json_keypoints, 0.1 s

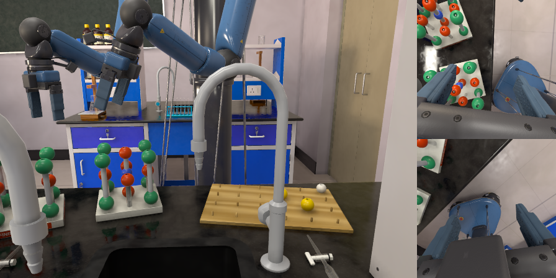R 487 -250 1002, 0 0 -100, -10 -99 0, 94. L 475 -26 1047, 12 -36 -93, -95 -32 0, 94. Base. Camera 1067 521 1135, -88 -40 -24, -41 91 -1
{"right": {"points": [487.6, -250.7, 1122.1, 493.2, -193.8, 1002.2, 481.6, -307.2, 1002.0]}, "left": {"points": [460.5, 16.8, 1158.2, 420.7, -43.9, 1047.0, 528.7, -8.0, 1047.0]}, "base": [0.0, 0.0, 0.000]}

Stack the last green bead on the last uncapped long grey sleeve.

{"done": true}
